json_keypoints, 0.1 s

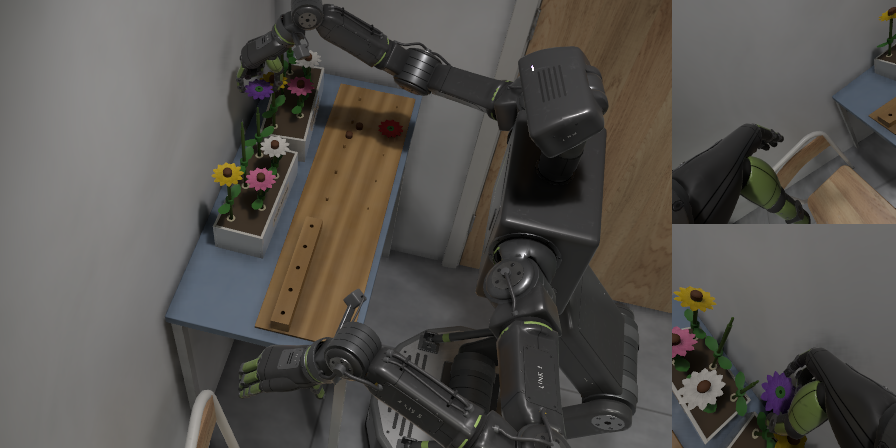R 648 -253 1024, -1 0 -100, 94 35 -1, 38, tips 15 12 125, 15 86 125, 6 44 64, -10 42 58, -22 41 53. L 382 448 1071, 0 0 -100, -100 0 0, 96, tips 15 12 123, 21 -106 124, 4 -106 125, -13 -107 122, -28 -104 102. Base. Camera 221 992 2254, 11 -60 -80, -97 -25 5
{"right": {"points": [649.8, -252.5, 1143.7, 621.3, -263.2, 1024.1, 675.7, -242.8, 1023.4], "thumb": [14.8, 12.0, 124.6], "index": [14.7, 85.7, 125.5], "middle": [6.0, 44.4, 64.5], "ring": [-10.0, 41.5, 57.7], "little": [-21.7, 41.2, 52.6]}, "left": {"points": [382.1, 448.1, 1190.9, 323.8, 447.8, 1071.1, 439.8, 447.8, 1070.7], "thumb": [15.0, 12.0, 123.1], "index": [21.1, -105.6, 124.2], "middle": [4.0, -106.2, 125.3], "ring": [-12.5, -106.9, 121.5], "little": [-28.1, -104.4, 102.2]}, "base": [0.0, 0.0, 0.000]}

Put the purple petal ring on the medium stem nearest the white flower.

{"right": {"points": [647.4, -239.1, 1140.7, 626.1, -247.1, 1021.0, 666.1, -232.1, 1020.5], "thumb": [15.6, 18.3, 124.3], "index": [15.4, 79.2, 125.6], "middle": [6.0, 44.5, 64.5], "ring": [-10.1, 41.7, 57.5], "little": [-21.3, 40.8, 53.2]}, "left": {"points": [382.1, 447.9, 1191.0, 323.7, 447.6, 1071.2, 439.7, 447.6, 1070.8]}, "base": [-0.1, 0.0, 0.000]}
